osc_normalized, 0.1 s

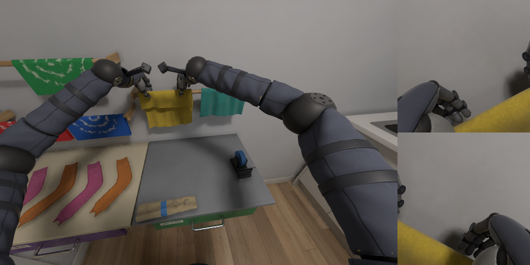R 736 86 1173, 36 28 -89, 90 13 41, 27, tips 15 26 124, 21 67 125, 4 68 125, -12 68 121, -27 70 109. L 717 226 1172, 43 -17 -89, -90 -13 -41, 27, tips 15 -25 125, 21 -67 126, 4 -67 125, -12 -69 122, -27 -70 109. Base. Head 0 39. Camera 136 0 1407, 78 0 -63, 0 -100 0

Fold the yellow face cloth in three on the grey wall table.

[0.004, 0.000, -0.002, -0.005, 0.049, 0.000, 0.45, 0.000, 0.000, 0.000, 0.000, 0.000, 0.000, 0.000, 0.000, 0.000, 0.000, 0.000, 0.000, 0.000, 0.000, 0.000, 0.002, 0.000, -0.005, -0.007, 0.049, 0.000, 0.45, 0.000, 0.000, 0.000, 0.000, 0.000, 0.000, 0.000, 0.000, 0.000, 0.000, 0.000, 0.000, 0.000, 0.000, 0.000, 0.000, 0.000, 0.000, 0.000, 0.000]
